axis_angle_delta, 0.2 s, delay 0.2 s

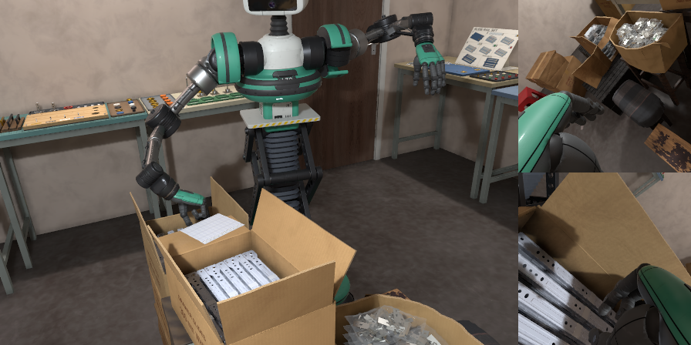R 414 -376 820, 19 9 -98, -22 97 5, 8, tips 15 30 125, 16 63 125, 6 44 74, -10 40 66, -21 39 60. L 320 398 1155, -1 0 -100, -98 17 1, 96, tips 15 12 123, 21 -106 124, 4 -106 125, -13 -107 122, -28 -104 102. Base. Camera 1573 -393 1483, -90 17 -40, 21 98 -5

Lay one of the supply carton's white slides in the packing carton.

right position: -0.1 2.9 -3.6; rotation: 0.72 0.10 0.68 0.7; gripper: 0.8; thumb: 0.0 -0.1 -0.1; index: -0.1 0.0 0.0; middle: 0.0 0.0 0.0; ring: 0.0 0.0 0.0; little: 0.0 0.0 0.0
left position: 0.0 0.0 0.0
base: 0.0 0.0 0.0
